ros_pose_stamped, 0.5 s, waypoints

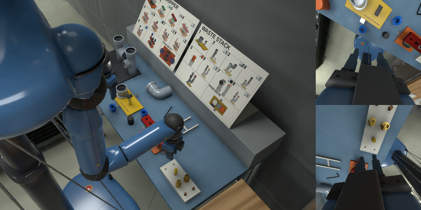R 357 -269 119, 0 0 -100, -96 -29 0, 24. L 338 132 201, 0 0 -100, 18 -98 0, 57. Base. Camera -120 -689 1204, 44 47 -77, 72 -69 0
right_pose: {position: {x: 0.3570, y: -0.2695, z: 0.1191}, orientation: {x: -0.802, y: 0.598, z: 0.001, w: 0.000}}
right_gripper: {position: 0.0244}
left_pose: {position: {x: 0.3376, y: 0.1316, z: 0.2013}, orientation: {x: 0.996, y: 0.089, z: 0.000, w: 0.000}}
left_gripper: {position: 0.0566}
base: {forward: 0.0000, left: 0.0000, turn_left: 0.000}

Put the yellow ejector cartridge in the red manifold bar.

right_pose: {position: {x: 0.3420, y: -0.3138, z: 0.0888}, orientation: {x: -0.940, y: 0.341, z: 0.001, w: -0.002}}
left_pose: {position: {x: 0.3377, y: 0.1315, z: 0.2013}, orientation: {x: 0.996, y: 0.089, z: 0.000, w: 0.000}}
base: {forward: 0.0000, left: 0.0001, turn_left: 0.000}
